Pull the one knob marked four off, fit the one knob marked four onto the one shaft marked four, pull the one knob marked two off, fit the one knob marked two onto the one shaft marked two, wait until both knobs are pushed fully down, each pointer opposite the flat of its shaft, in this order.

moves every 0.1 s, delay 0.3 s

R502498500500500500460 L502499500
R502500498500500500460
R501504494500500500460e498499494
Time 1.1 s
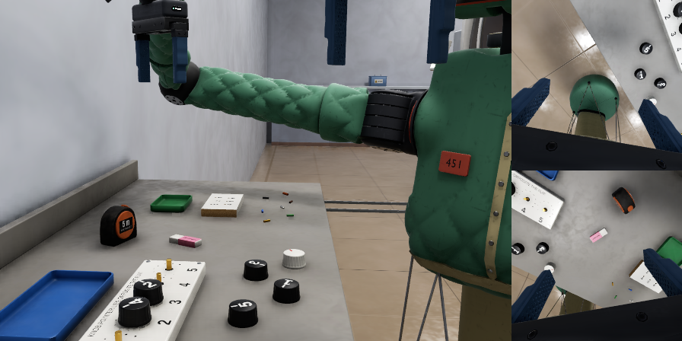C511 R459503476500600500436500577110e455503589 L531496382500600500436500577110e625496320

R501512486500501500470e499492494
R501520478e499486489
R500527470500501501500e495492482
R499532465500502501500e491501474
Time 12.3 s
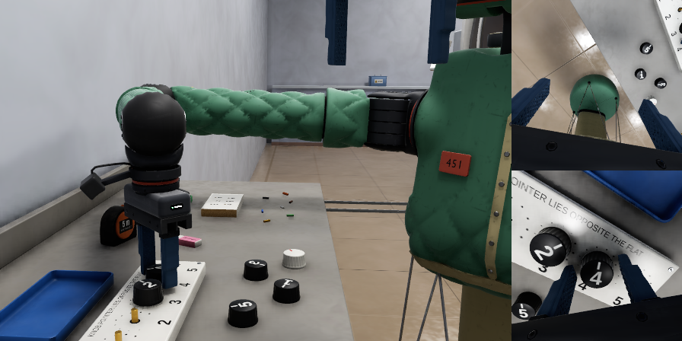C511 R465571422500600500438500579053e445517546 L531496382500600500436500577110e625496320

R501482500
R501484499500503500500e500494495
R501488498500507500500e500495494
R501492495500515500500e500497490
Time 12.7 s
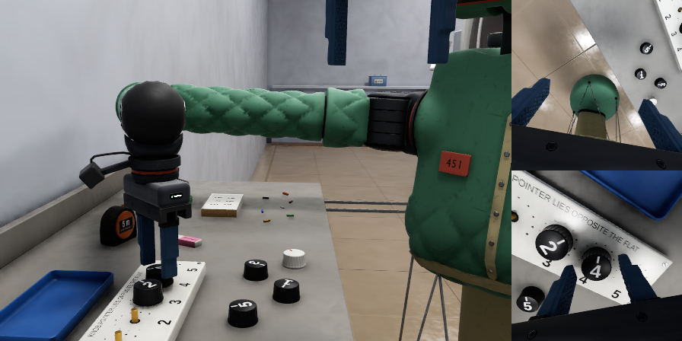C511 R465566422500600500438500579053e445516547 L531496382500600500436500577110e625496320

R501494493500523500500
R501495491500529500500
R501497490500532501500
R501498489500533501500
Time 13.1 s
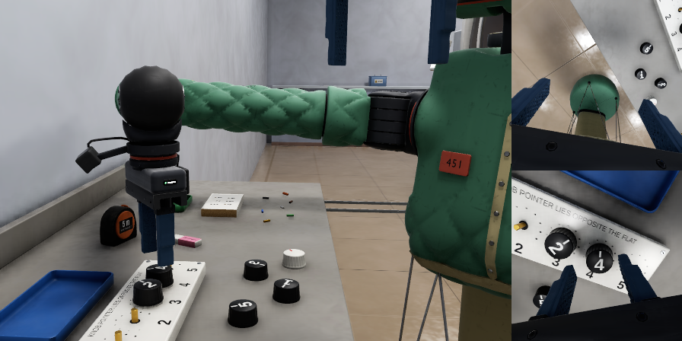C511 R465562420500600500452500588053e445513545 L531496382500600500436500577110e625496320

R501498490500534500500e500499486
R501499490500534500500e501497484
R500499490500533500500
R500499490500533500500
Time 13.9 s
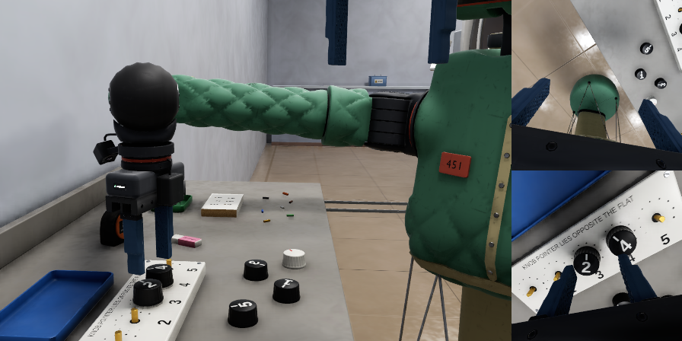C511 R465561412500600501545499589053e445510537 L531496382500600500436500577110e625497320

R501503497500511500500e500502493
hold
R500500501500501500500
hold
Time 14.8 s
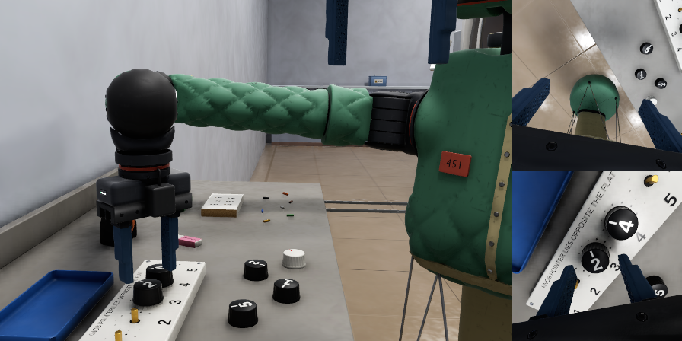C511 R465563408500600500574500567053e445510533 L531496382500600500436500577110e625496320

R500510500
R500513500
R501512501
R501510501
R501505501
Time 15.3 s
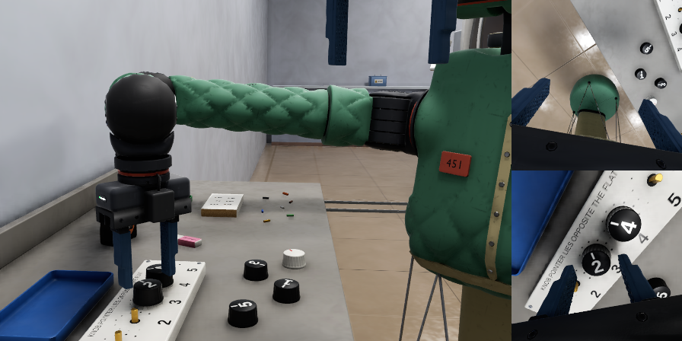C511 R464566408500600500574500567053e445511533 L531496382500600500436500577110e625496320

R501503501
hold
hold
R501499500500500500460
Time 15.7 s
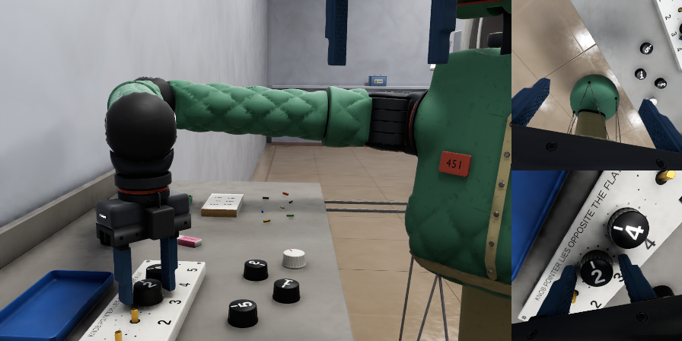C511 R464571408500600500574500567053e445513533 L531496382500600500436500577110e625496320

R501499500500500500460
R501498500500500500460
R501498501500500500460
hold
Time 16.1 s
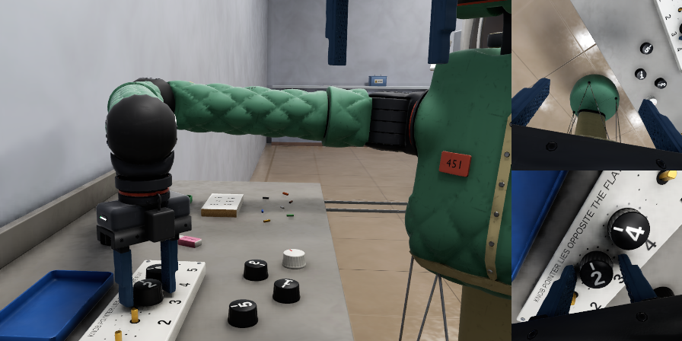C511 R464571408500600500574500567053e445514533 L531496382500600500436500577110e625496320

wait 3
R501496501
R501493501
R501489501
R501484501
R501480501
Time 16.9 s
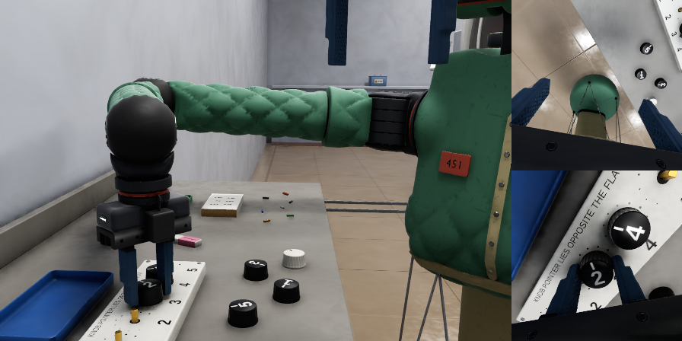C511 R464571408500600501574499567039e445514533 L531497382500600500436500577110e625496320

R501480501
R501488499500497500500
R500493497500493500500
R499496495500484500500e501499490
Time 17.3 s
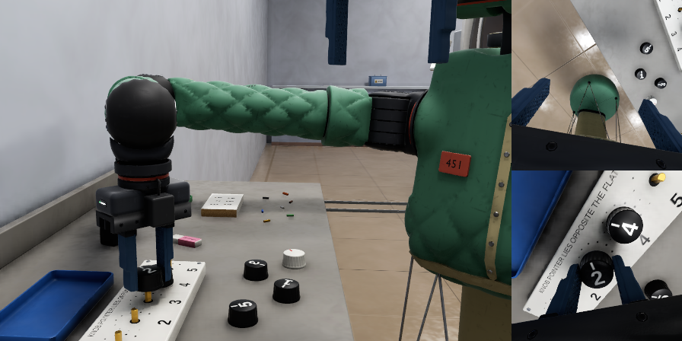C511 R464564408500600500574500567039e445511533 L531496382500600500436500577110e625496320

R500496493500476500500
R501496492500470500500
R501497491500466501500
R500498490500464501500
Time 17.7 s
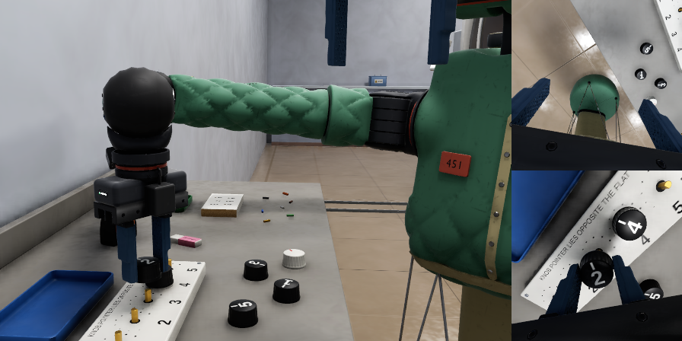C511 R464563407500600500562500579039e445510532 L531497382500600500436500577110e625497320

R499499490500465500500
R500499490500465500500e501506486
R501499489500465500500e502503484
R500498490500465500500e502503484
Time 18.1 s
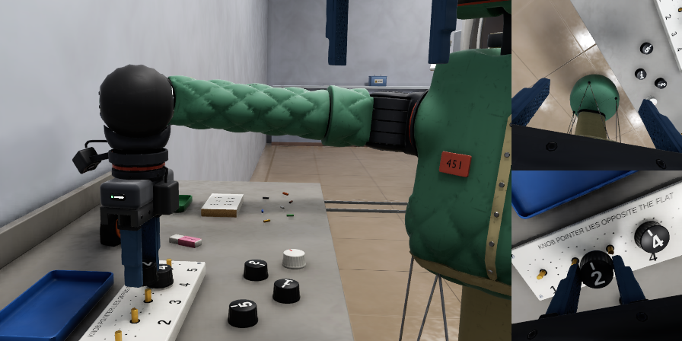C511 R464562402500600500510500599039e446511527 L531496382500600500436500577110e625496320

R500499490500466500500
R500500491499467500500
R500502492500471500500
R500503495500480500500
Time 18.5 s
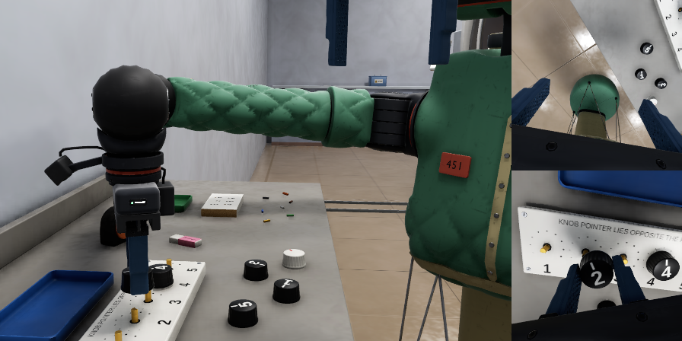C511 R463562398500600500465499594039e446511523 L531496382500600500436500577110e625497320

R501505497500489500500
R501505500
R500504501
R500503501
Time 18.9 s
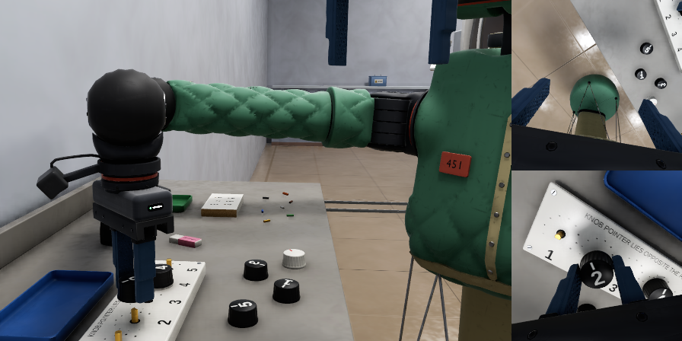C511 R463564394500600500434500575039e447513520 L531497382500600500436500577110e625496320

hold
hold
R501499501
hold
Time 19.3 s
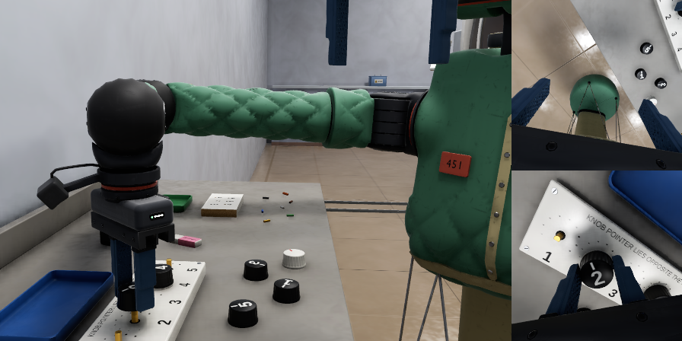C511 R463566394500600500432500574039e446514520 L531496382500600500436500577110e625496320

hold
R501500501500499500500
R501502501
R500503501
R500503501
R501504501
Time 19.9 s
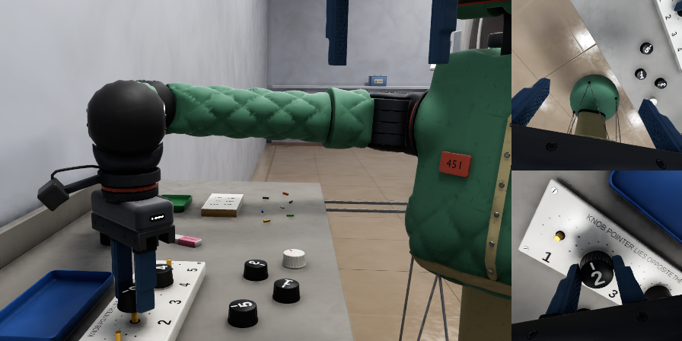C511 R463567394500600500432500573039e446515520 L531496382500600500436500577110e625496320

R501505501
hold
hold
hold
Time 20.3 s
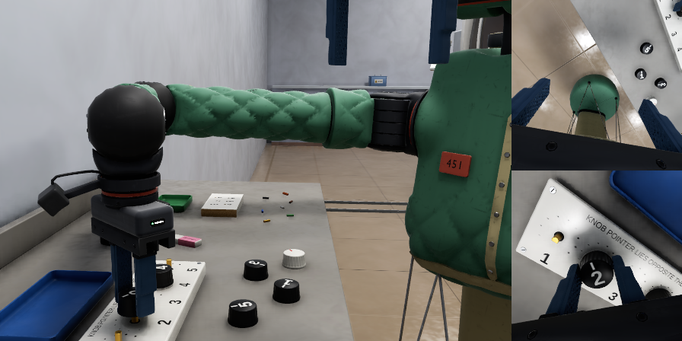C511 R463568394500600500432500573039e446516520 L531496382500600500436500577110e625496320

R501504500
R501506500
R501508500
R501510501
R501512501
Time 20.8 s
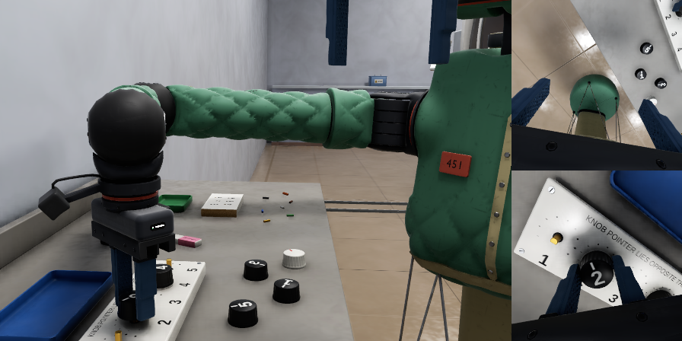C511 R463569394500600500432500573039e446516520 L531496382500600500436500577110e625497320

R501512501
R501510500
hold
R501507500
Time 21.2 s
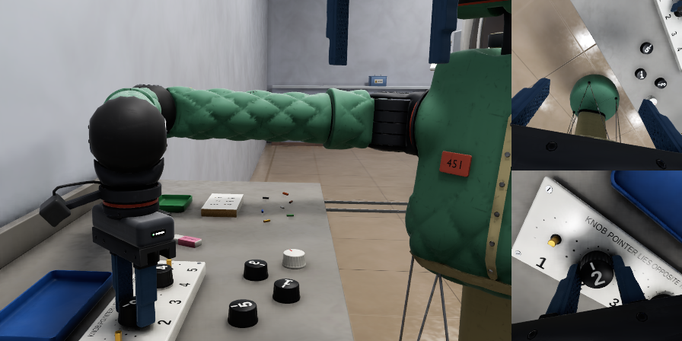C511 R463571394499600500432500573039e446517520 L531496382500600500436500577110e625497320

R501503501
R501499501
R501496501
Re501498495
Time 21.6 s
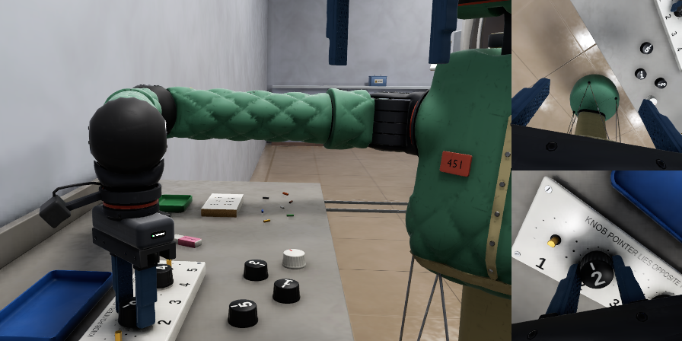C511 R463571394500600500432500573039e446517519 L531497382500600500436500577110e625497320

R501495500
hold
hold
R501497500499500500515
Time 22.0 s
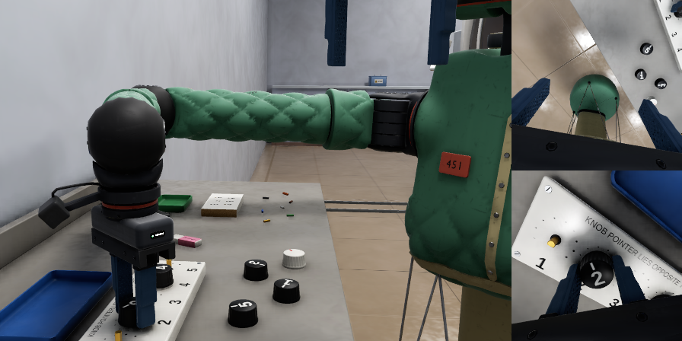C511 R463571394500600501432500573039e446517520 L531497382500600500436500577110e625497320

R501497500499500500514
hold
hold
hold
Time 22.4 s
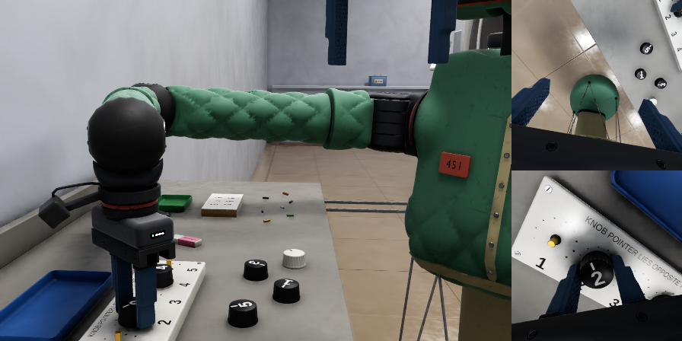C511 R463571394500600500432500573042e446516520 L531496382500600500436500577110e625496320

R500498501
R500494501
R501489501
R501484501
R501481501
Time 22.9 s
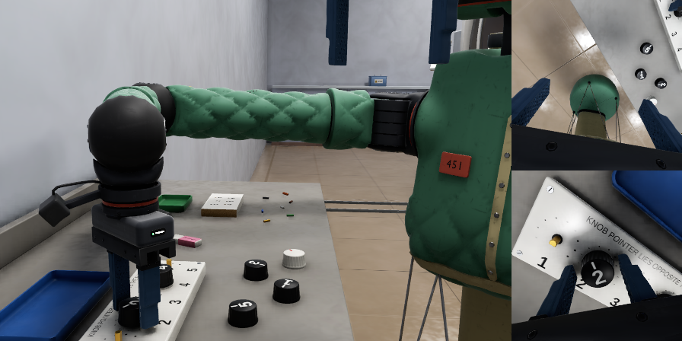C511 R463571394500600500432500573053e446516520 L531496382500600500436500577110e625497320

R502475502
R503470504
R506465508
R510464513
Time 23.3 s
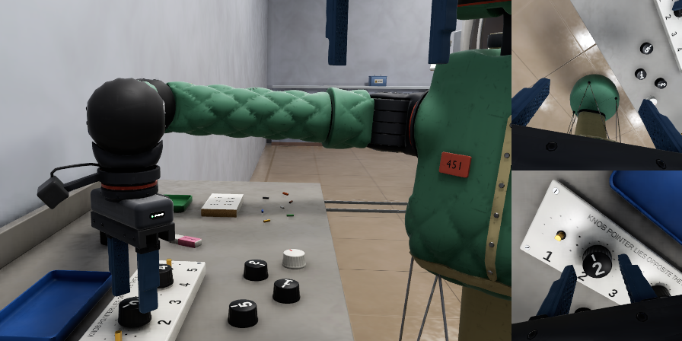C511 R463564394500600500432500573053e447512520 L531496382500600500436500577110e625497320

R512467516
R512471516
R511478514e501490503
R508486510e500495502
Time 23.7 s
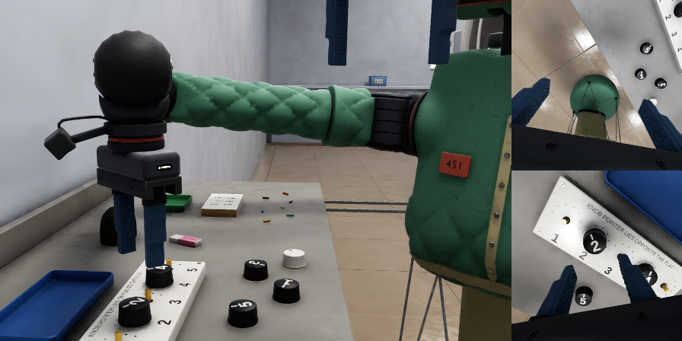C511 R466551397500600500432500573053e447508522 L531496382500600500436500577110e625497320

R505492506e500500498
hold
hold
hold
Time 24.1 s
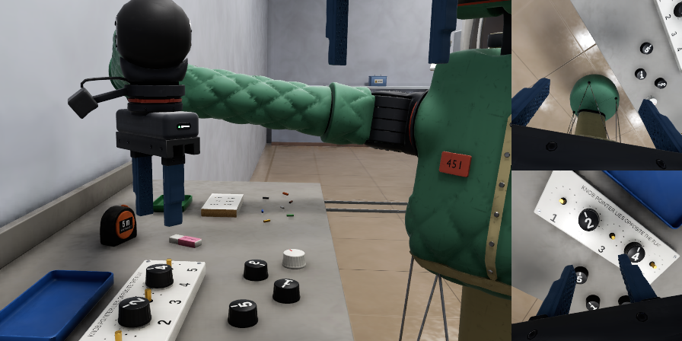C511 R470542403500600500432500573053e447503526 L531496382500600500436500577110e625496320

hold
hold
hold
hold
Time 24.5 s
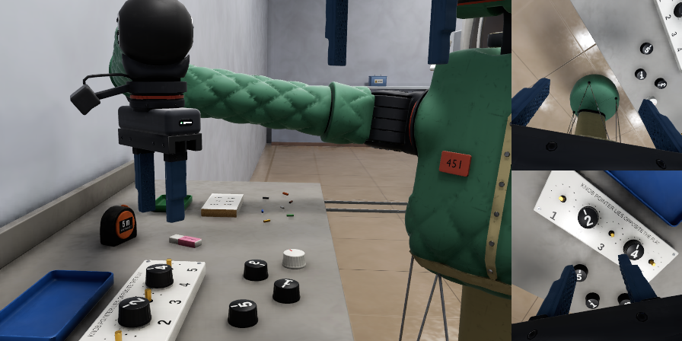C511 R470542403500600500432500573053e447503526 L531497382500600500436500577110e625496320

hold
hold
hold
hold
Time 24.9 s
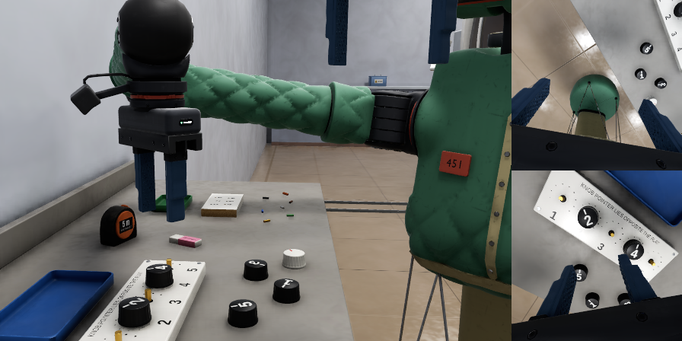C511 R470542403500600500432500573053e447503526 L531496382500600500436500577110e625496320

hold
hold
hold
hold
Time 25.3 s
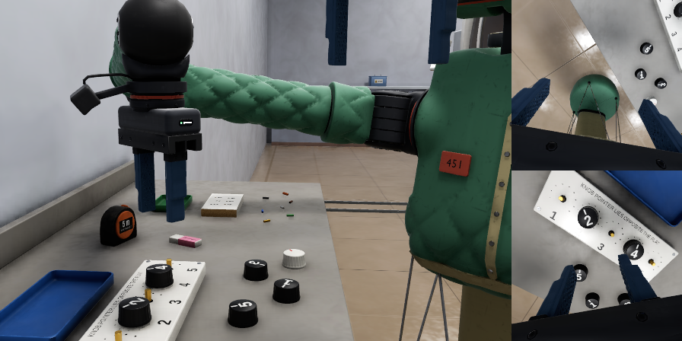C511 R470542403500600500432500573053e447503526 L531496382500600500436500577110e625496320

hold
hold
hold
hold
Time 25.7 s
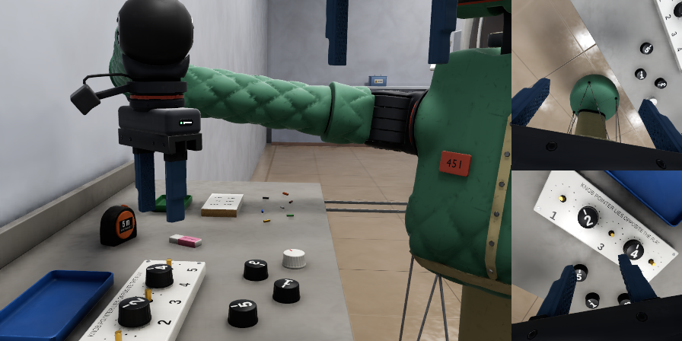C511 R470542403500600500432500573053e447503526 L531496382500600500436500577110e625496320

done
